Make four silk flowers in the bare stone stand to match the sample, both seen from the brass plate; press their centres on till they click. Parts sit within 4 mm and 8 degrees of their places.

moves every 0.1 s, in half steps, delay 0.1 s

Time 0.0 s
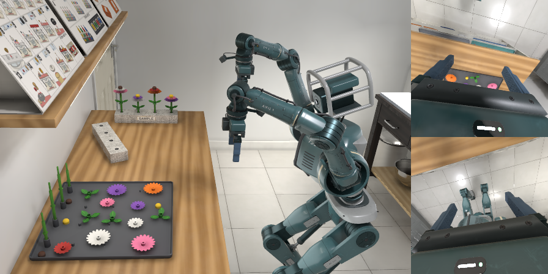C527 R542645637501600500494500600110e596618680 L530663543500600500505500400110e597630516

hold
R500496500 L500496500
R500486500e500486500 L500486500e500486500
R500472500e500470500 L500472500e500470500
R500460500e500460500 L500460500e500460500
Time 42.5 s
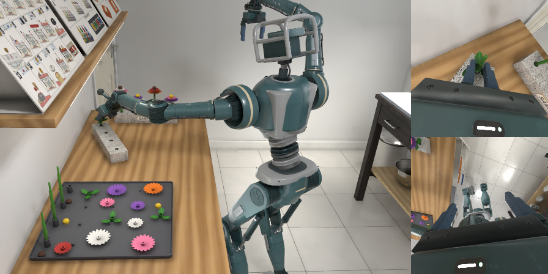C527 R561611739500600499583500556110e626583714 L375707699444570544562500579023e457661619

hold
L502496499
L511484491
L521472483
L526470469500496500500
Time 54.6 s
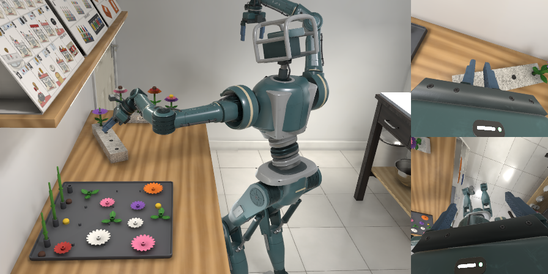C527 R561611739500600499583500556110e626583714 L395695640429570488483500599019e466654580

L530522396500468500500
L530522396499470498500
L531522398499470498500e536492452
L531522398499470498500e538494456
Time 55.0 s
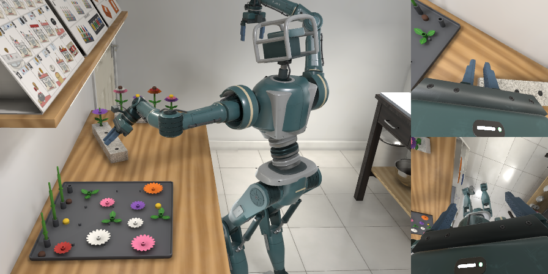C527 R561611739500600499583500556110e626583714 L401700617434570472461500592019e474651569

L531520398500470500500
L530522396500468500500
L531522398500470500500
L531520398499470498500
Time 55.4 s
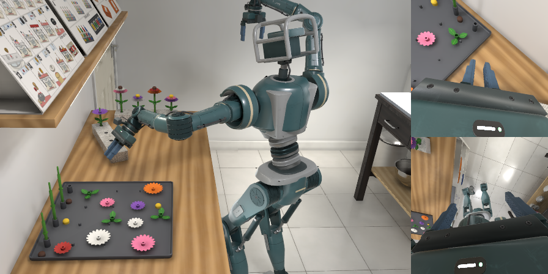C527 R561611739500600499583500556110e626583714 L407705595442570458441500581019e482649560

L531520398499470498500e538492471
L533520397500468500500e537496474
L532520400500470500500e536494476
L530520401500470500500e533492480
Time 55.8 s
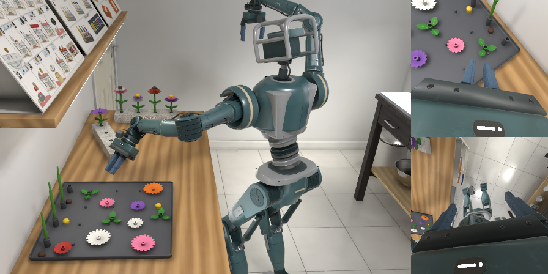C527 R561610739500600499583500556110e626583714 L414709573453570446424500565019e490647553

L526518413500474500500e526494485
L520512435500480500500e518494490
L512506462500488500500e512500493
L506502482e504500498
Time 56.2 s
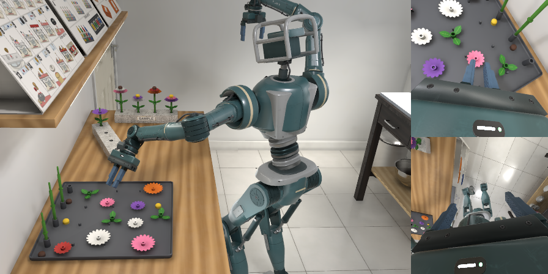C527 R561611739500600499583500556110e626583714 L419712556463570439414500552019e496645550

hold
hold
hold
hold
L493514490
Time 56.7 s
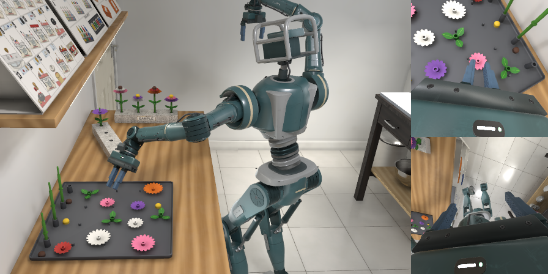C527 R561611739500600499583500556110e626583714 L419712555464570439414500551019e497645550

L486528478
L483538470
L484540472
L489536479
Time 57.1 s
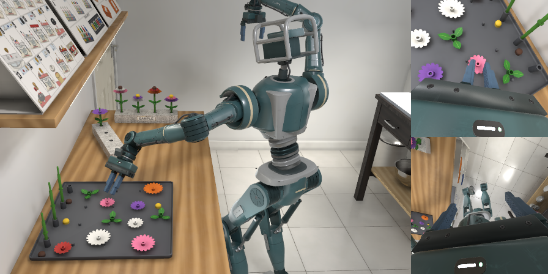C527 R561611739500600499583500556110e626583714 L417717551464570439414500551019e495646550

L494528492
L498516496
hold
hold
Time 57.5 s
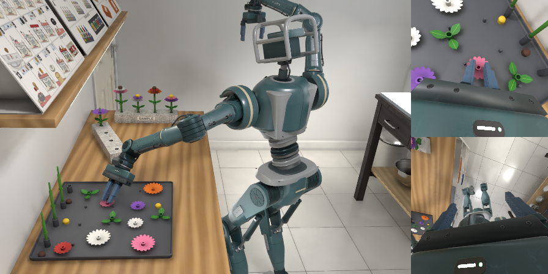C527 R561611739500600499583500556110e626583714 L415724548464570439414500551019e493647552

L500500500499500498481
hold
hold
hold
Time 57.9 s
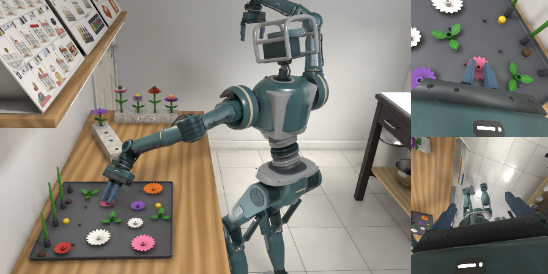C527 R561611739500600499583500556110e626583714 L415723548464570438414501551019e493647552

hold
hold
hold
hold
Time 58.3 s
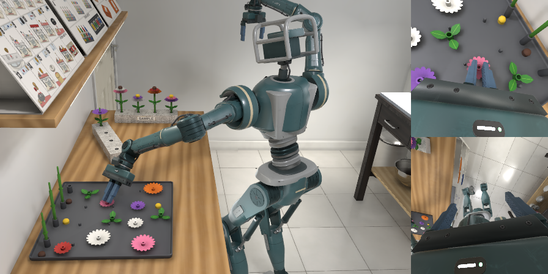C527 R561611739500600499583500556110e626583714 L415723548464570438414501551012e493647552

L500498500
L500482500
L501466502e517502489
L497464514500504500500e512498493
L492470532500510500500e504496498
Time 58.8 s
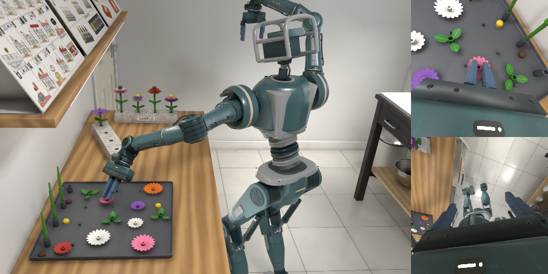C527 R561610739500600499583500556110e626583714 L415719549464570439414501551012e494647551

L485476558498516501500e490502507
L479478583501522502500
L476480597500526500500
L476480597500526500500
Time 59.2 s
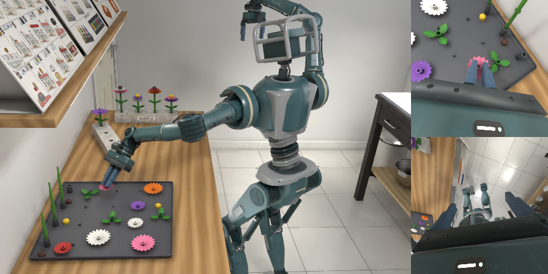C527 R561611739500600499583500556110e626583714 L412713563456570444422500562012e493646552

L475480600500528500500
L474478602500528500500
L476476601500528500500e467516525
L475478600500528500500
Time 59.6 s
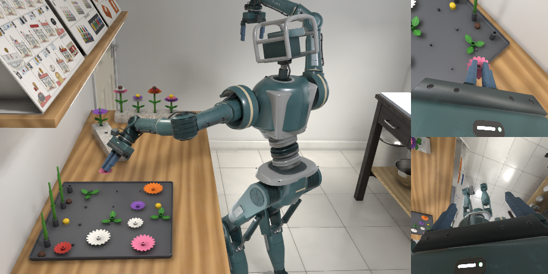C527 R561611739500600499583500556110e626583714 L407709585445570454436501577012e486647556

L474478598500528500500
L475478600500528500500
L476476601500528500500
L475478600500528500500
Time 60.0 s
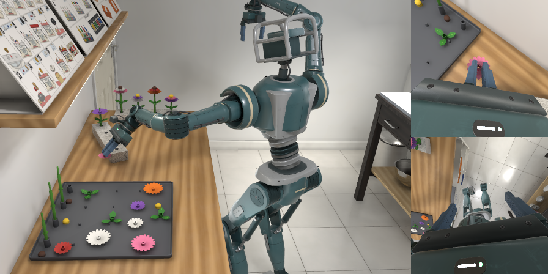C527 R561611739500600499583500556110e626583714 L401704606437570466453501588012e479650563

L475478600501528502500
L475476600501528502500
L475476600500526500500
L476476601502526499500
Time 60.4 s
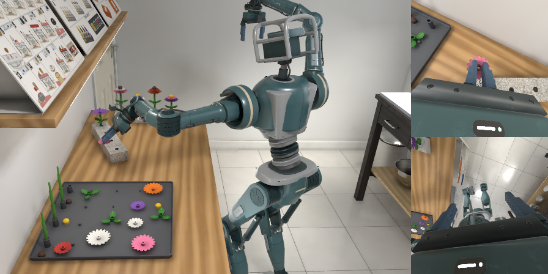C527 R561611739500600499583500556110e626583714 L396699628431570480472501596012e471652572

L477476599502528499500
L476476597500528500500
L477476599501528502500
L476476601501528502500
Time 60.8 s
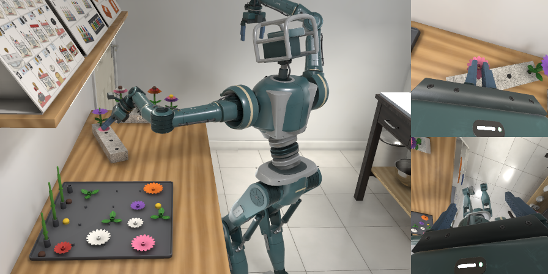C527 R561611739500600499583500556110e626583714 L391694649429570494492500600012e465654583

L476476601500528500500e476500562
L477476599500528500500e479496563
L476476597501528502500e482494564
L478478592501526502500
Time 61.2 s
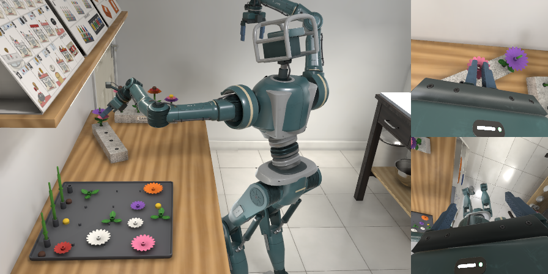C527 R561611739500600499583500556110e626583714 L386688671429570509513500599012e460655597

L484480574501520502500
L489486550500514500500
L493492525
hold
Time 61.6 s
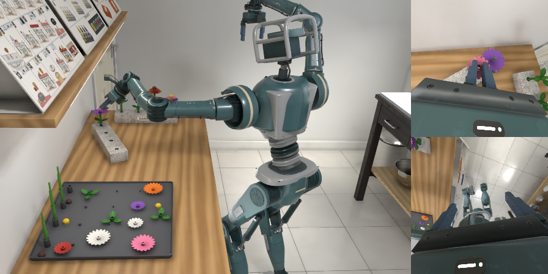C527 R561611739500600499583500556110e626583714 L383685685431570518526501596012e457654609

hold
hold
hold
L491500515500504500500
L481500532500506500500
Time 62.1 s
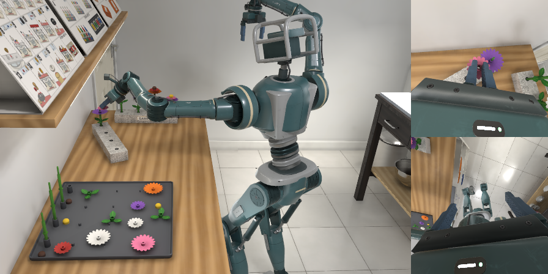C527 R561611739500600499583500556110e626583714 L383685686431570519527500596012e457654609

L476500545500508500500
L473500548501508502500
L474502541501506502500
L481506532500506500500
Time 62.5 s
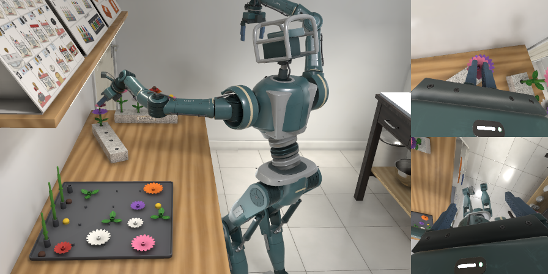C527 R561611739500600499583500556110e626583714 L377685695432570523532500595012e457654619

L490512517
L497516503
L500518500
L500522500
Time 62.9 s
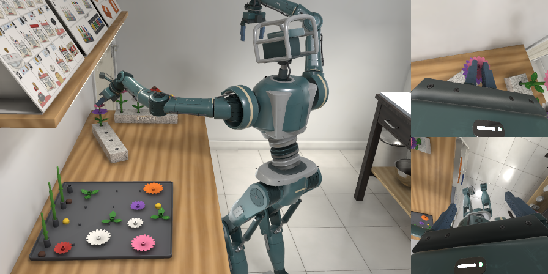C527 R561611739500600499583500556110e626583714 L375687698433570524534500594012e457655625

L500526500
L500528500
L500518500
hold
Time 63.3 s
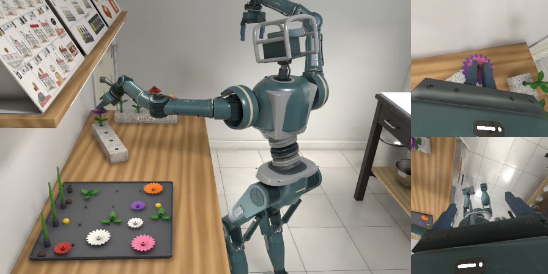C527 R561611739500600499583500556110e626583714 L375693698433570524534500594012e457657624

hold
hold
L499504498500500500510
L499504498500500500508
hold
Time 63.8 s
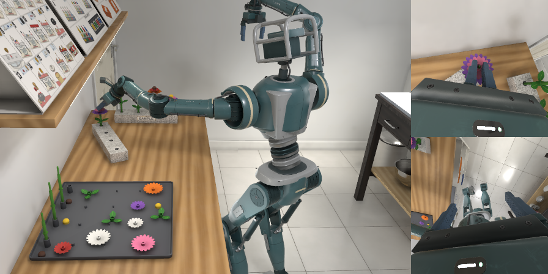C527 R561611739500600499583500556110e626583714 L375693698432570524534500594013e457657624

L500504500
L500502500
L504488498
L508472492
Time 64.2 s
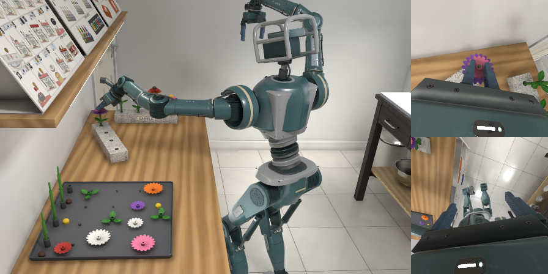C527 R561611739500600499583500556110e626583714 L376693698432569524534500594020e457657624

L512466471502496499500
L512472447502490499500
L509484423500486500500
L508496406500484500500
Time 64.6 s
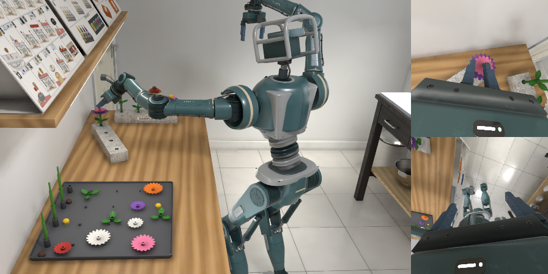C527 R561611739500600499583500556110e626583714 L378687692432570522531500595020e457655617

L510506394499482498500
L511510391499482498503
L511514391500482500500
L511516393500482500500
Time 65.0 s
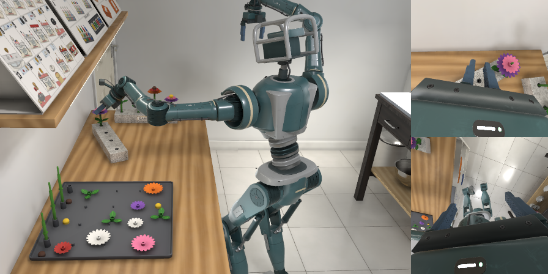C527 R561611739500600499583500556110e626583714 L380687670430570514519500598021e459655600

L511516393499482498500
L511516393499482498500
L513518392500482500500
L511520393500484500500
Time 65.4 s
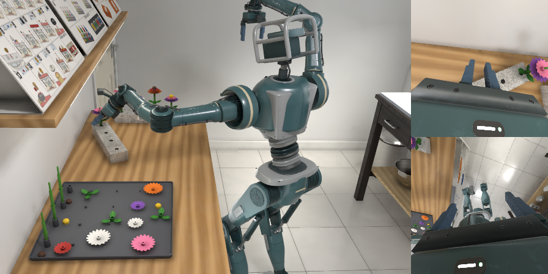C527 R561611739500600499583500556110e626583714 L382691647429570504505500600023e465654583

L511520391499482498500
L511520393499482498500
L511520393500482500500e538492447
L511520391500482500503e542496450
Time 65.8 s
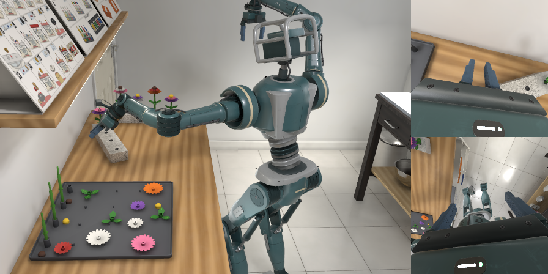C527 R561611739500600499583500556110e626583714 L384695624429570495492500600023e473651570

L509518392500482500500
L510520394500482500500
L509520392500482500500
L509520392500482500500
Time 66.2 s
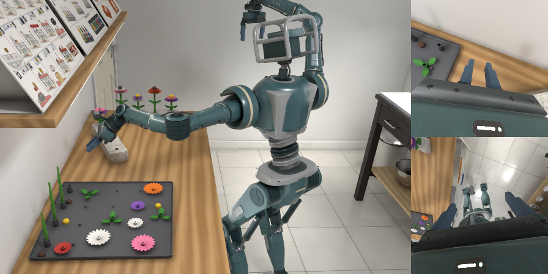C527 R561611739500600499583500556110e626583714 L386699601430570485479499598026e481650560

L509518392499482498500
L509520392499482498500e531500476
L507520393498482501500
L506520391498482501500
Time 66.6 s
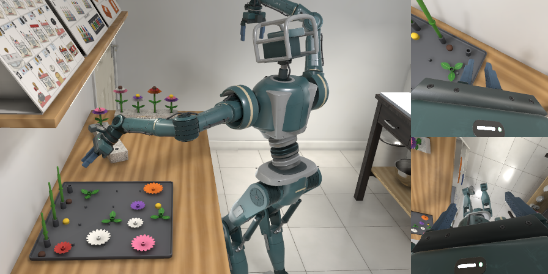C527 R561611739500600499583500556110e626583714 L388703578433570476466500594026e489648555

L509520392500482500500
L507520393500482500500
L507520393500482500500
L507520393500482500500e507506495
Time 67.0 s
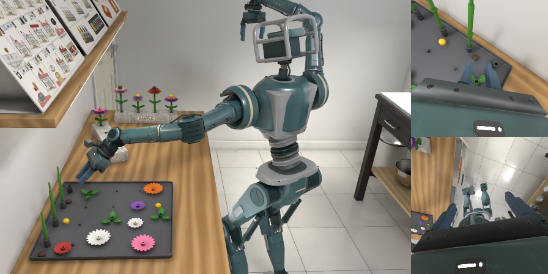C527 R561611739500600499583500556110e626583714 L389708555436570467454500589026e493647552

L508518395500482500500e503512497
L506518402500482500500
L504514422500486500500
L503510445500490500500
